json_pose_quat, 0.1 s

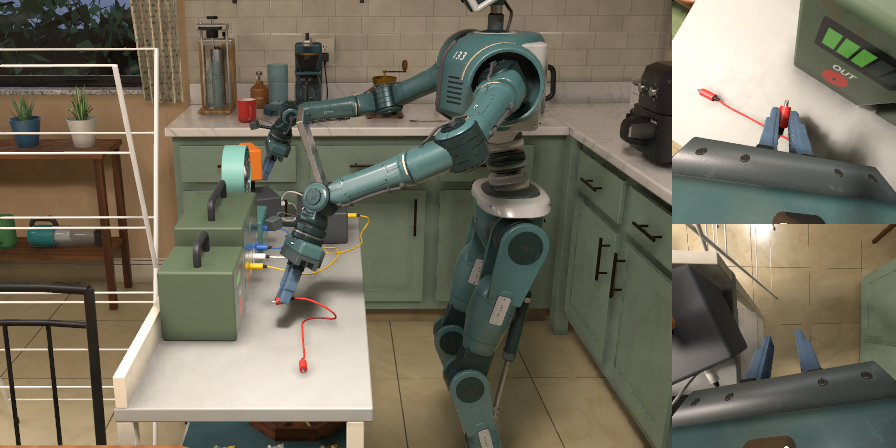R 638 -392 910, 41 -10 -91, 17 -97 18, 30. L 522 482 881, 37 27 -89, 34 -93 -14, 14. Base. Camera 417 1870 1494, 0 -95 -31, -100 0 0
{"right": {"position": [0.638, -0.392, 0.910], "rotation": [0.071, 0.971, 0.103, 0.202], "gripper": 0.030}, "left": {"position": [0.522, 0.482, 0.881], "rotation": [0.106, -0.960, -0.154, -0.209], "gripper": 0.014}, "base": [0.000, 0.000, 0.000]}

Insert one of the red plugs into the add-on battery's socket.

{"left": {"position": [0.534, 0.459, 0.864], "rotation": [0.112, -0.966, -0.046, -0.228], "gripper": 0.000}}
